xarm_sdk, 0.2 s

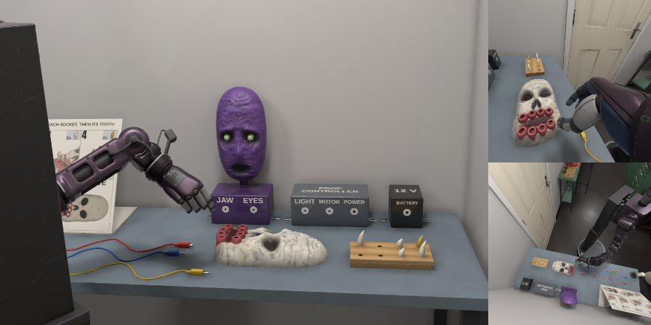R 11 -528 936, -5 -54 -84, -99 10 -1, 15, tips 13 19 104, 13 58 105, 6 36 62, -8 34 55, -18 33 50. Base. Camera -913 272 1390, 68 -68 -28, -72 -70 -5
arm.set_servo_cartesian([10.7, -528.4, 935.7, -179.5, -33.0, -96.1])
arm.set_gripper_position(158)
arm.move_thumb(12.6, 19.4, 104.3)
arm.move_index(13.1, 57.6, 105.2)
arm.move_middle(5.5, 36.4, 62.1)
arm.move_ring(-8.2, 33.6, 55.1)
arm.move_little(-17.7, 32.7, 49.6)
base.move(0.0, 0.0, 0.0)

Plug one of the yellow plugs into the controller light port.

arm.set_servo_cartesian([15.7, -499.6, 926.7, -180.1, -32.9, -109.2])
arm.set_gripper_position(0)
arm.move_thumb(13.7, 34.1, 99.7)
arm.move_index(14.7, 42.9, 100.0)
arm.move_middle(5.1, 36.4, 60.6)
arm.move_ring(-8.2, 33.7, 54.0)
arm.move_little(-17.6, 32.7, 48.5)
base.move(0.1, 0.0, 0.0)
